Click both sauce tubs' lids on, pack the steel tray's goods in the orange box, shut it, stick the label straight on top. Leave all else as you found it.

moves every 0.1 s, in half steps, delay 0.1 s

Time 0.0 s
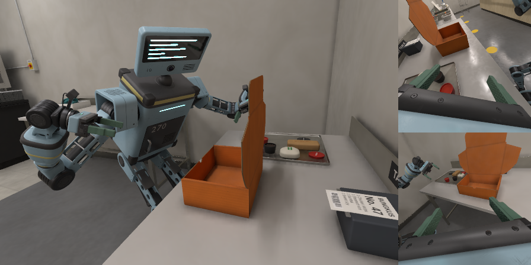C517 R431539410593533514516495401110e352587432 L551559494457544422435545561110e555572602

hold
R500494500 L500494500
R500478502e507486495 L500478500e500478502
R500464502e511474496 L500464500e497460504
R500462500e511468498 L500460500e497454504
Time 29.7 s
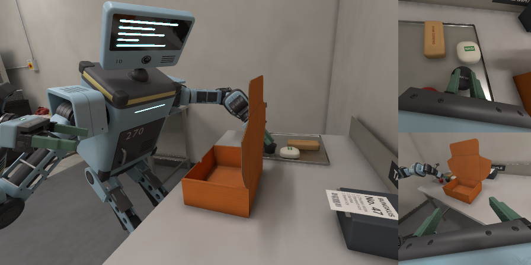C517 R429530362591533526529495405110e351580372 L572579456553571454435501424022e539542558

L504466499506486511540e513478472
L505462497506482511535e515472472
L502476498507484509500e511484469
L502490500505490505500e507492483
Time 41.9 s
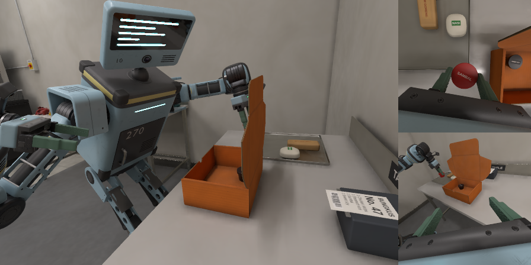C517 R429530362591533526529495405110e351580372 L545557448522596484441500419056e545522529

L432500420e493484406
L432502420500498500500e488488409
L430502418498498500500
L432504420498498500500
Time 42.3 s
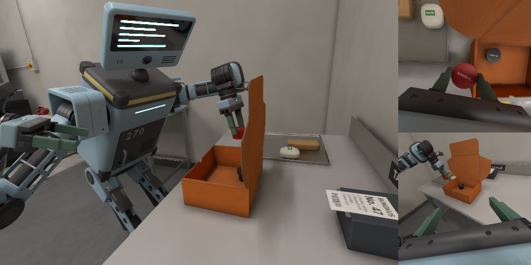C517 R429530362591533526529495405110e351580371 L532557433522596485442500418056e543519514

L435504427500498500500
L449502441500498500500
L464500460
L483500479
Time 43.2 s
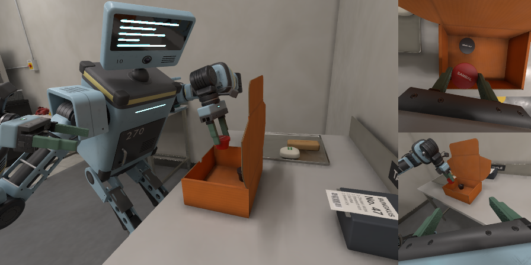C517 R429530362591533526529495405110e351580372 L516558415523596485444500417056e536518493

L500516500
L498536500500498500500
L498556500
L498568500
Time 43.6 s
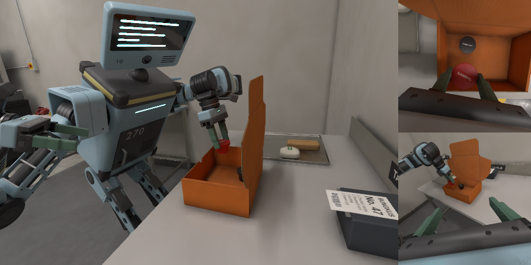C517 R429530362591533526529495405110e351580372 L516563415523596485445500417056e536520492

L500576500
L500572500
L500556502
L500542502
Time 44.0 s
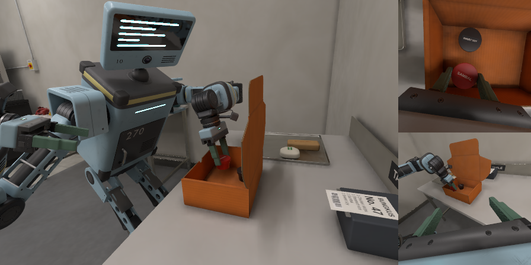C517 R429530362591533526529495405110e351580372 L516580415523596485445500417056e537530493

L500528500
L500520500500500500510e500504500
L500512500
hold
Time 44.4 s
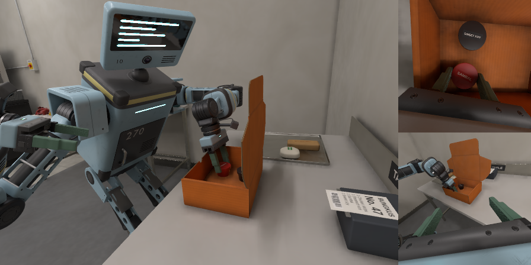C517 R429530362591533526529495405110e351580372 L516584415523596485445500417067e537532493

L500500500
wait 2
L500476500
L500450500
L500422500
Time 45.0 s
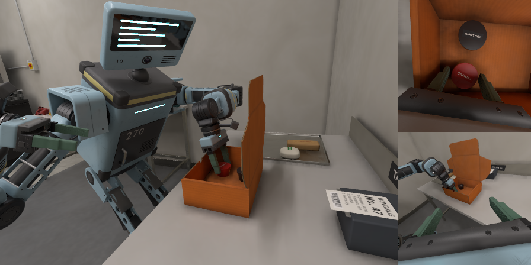C517 R429530362591533526529495405110e351580372 L516583415523596485445500417066e537531493

L504406503500500500503
L525414522500498500500
L550440544500496500505
L571468564500494500500
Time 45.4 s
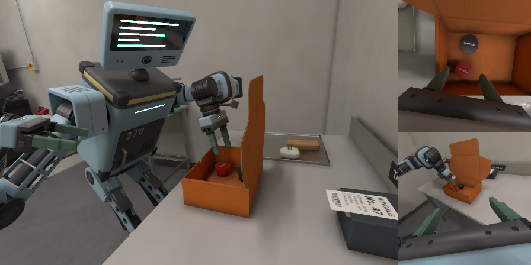C517 R429530362591533526529495405110e351580372 L519564418523596485445500416072e539521498

L580488571500494500503
L581496576500494500500e522498591
L581496574500494498503
L583496576500494498500
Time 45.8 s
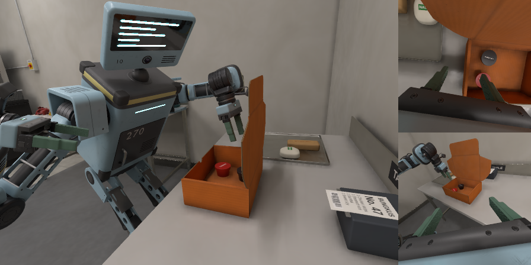C517 R429530362591533526529495405110e351580372 L534561432524596485449500414074e543521512

L585498574500494498503
L588500569500494500500
L592502561500492500500
L597508550500492498500
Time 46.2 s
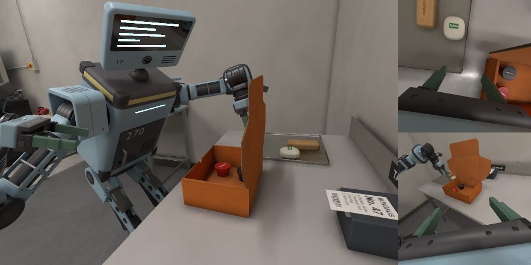C517 R429530362591533526529495405110e351580371 L555560449525596486453500412080e545523533

L604514537500492498500
L608518521500494498500
L608522509500494498500e502506486
L607526501500494498500e502504472
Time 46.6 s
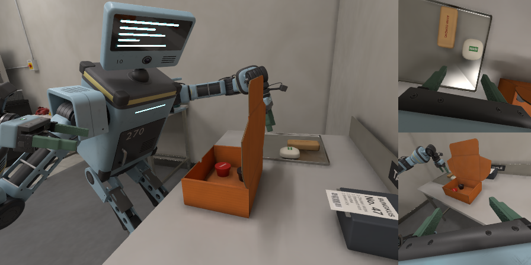C517 R429530362591533526529495405110e351580371 L574562455526596487457500410080e544525536

L606526499498494498500e504506460
L604532506498492498500
L594540519500492498500
L573532522
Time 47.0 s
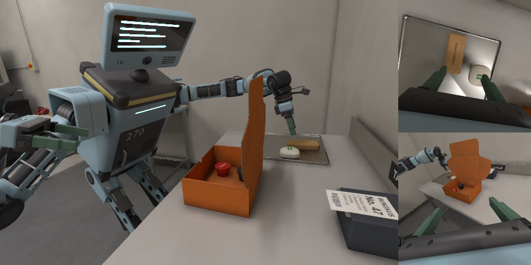C517 R429530362591533526529495405110e351580371 L597569456527596489462500408080e545526529

L548524518498498498500
L523514508498498498500
L508504501
hold
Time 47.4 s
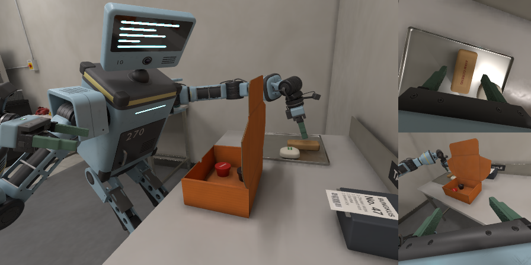C517 R429530362591533526529495405110e351580371 L608574460528595489464500407080e545529526

hold
hold
L501514496
L501530494500502500500
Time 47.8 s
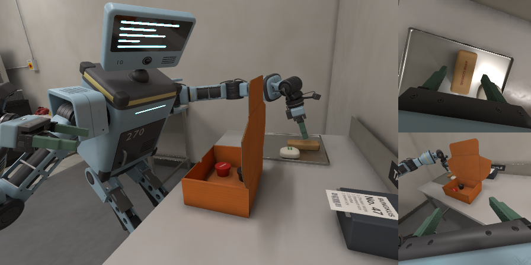C517 R429530362591533526529495405110e351580371 L608574460529595489464500407080e545529526

L501540494
L500542498
L500540500
L500534500
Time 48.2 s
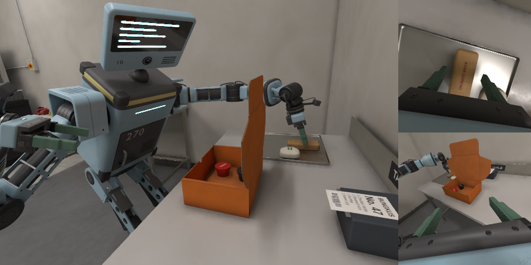C517 R429530362591533526529495405110e351580371 L609581459528595489463500407080e545532525

L500518500
L500506498
hold
L500500500500500500471
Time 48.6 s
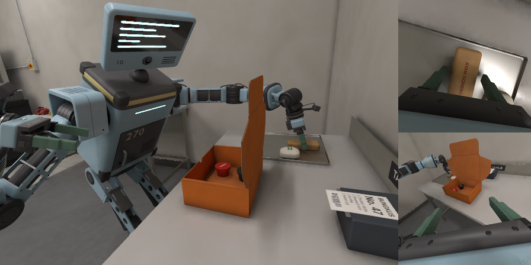C517 R429530362591533526529495405110e351580371 L609586459529595489463500407080e545534525

hold
hold
hold
hold
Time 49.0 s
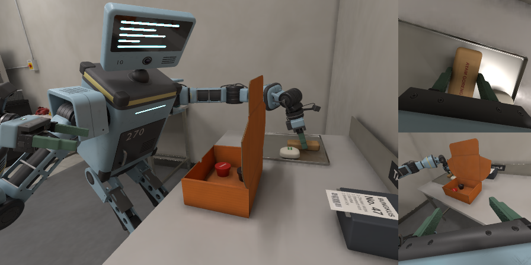C517 R429530362591533526529495405110e351580371 L609586459529595489463500407056e545534525

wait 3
L500476500
L498450500
L494418497500502500500
L482406497500506500500
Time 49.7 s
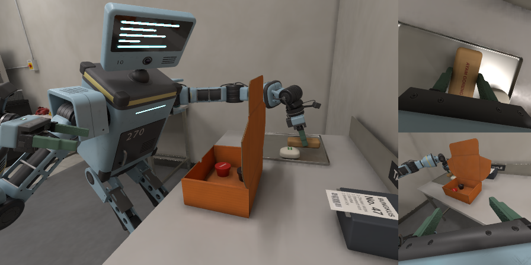C517 R430530362591533526529495405110e351580371 L609581459529595489463500407055e545532525

L449422492500518500500
L415454489500528500500
L395476487500534500500
L387484486500538502500e497494546
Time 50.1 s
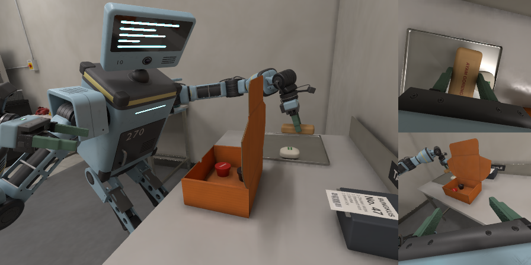C517 R429530362591533526530495405110e351580371 L595565457527595485450500414055e545526534

L385486484500538502500e496494536
L385488484500538502500e495492532
L385490484500538502500e497498522
L385488484500538502500e498498514
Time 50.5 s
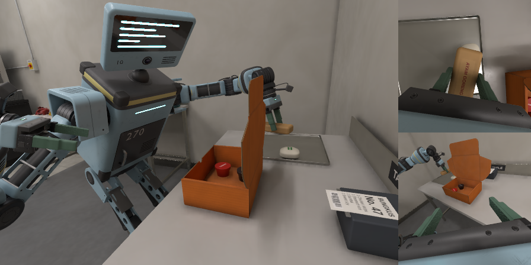C517 R429530362591533526529495405110e351580371 L574562454523595479430500428055e544525540

L383492482502538502500e500496502
L388488478500538500500
L394490467500540502500
L402492452500540502500
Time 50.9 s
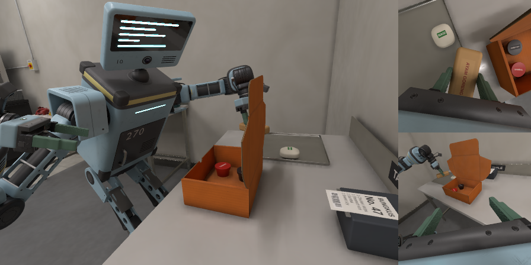C517 R429530362591533526529495405110e351580371 L550560451516595473413501450055e544524541

L413496436500538502500
L423498423500538500500
L433500412500538500500
L442502404500538500500e493492406
